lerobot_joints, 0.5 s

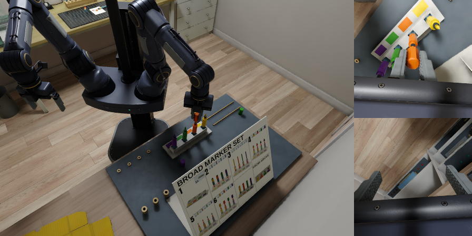R joints -29 8 -16 101 -18 77 18, 390 -200 1077, 0 0 -100, 0 100 0, 110. L joints -53 28 -103 105 15 67 -57, 335 409 1026, 0 0 -100, 10 100 0, 20. Torso joints 497. Base. Camera 905 366 1726, -62 -4 -78, -9 100 2
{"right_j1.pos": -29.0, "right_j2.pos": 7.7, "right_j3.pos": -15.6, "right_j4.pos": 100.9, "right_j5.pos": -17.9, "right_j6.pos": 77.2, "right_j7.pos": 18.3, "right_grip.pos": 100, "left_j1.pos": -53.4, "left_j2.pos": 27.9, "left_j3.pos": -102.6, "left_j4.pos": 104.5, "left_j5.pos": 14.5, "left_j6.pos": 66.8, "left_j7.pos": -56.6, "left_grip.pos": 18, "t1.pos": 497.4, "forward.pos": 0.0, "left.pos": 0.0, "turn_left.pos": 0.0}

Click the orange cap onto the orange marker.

{"right_j1.pos": -28.9, "right_j2.pos": 7.7, "right_j3.pos": -15.6, "right_j4.pos": 100.9, "right_j5.pos": -17.9, "right_j6.pos": 77.2, "right_j7.pos": 18.3, "right_grip.pos": 100, "left_j1.pos": -51.8, "left_j2.pos": 27.9, "left_j3.pos": -100.6, "left_j4.pos": 105.9, "left_j5.pos": 14.8, "left_j6.pos": 64.6, "left_j7.pos": -56.8, "left_grip.pos": 0, "t1.pos": 497.4, "forward.pos": 0.1, "left.pos": -0.1, "turn_left.pos": 0.0}
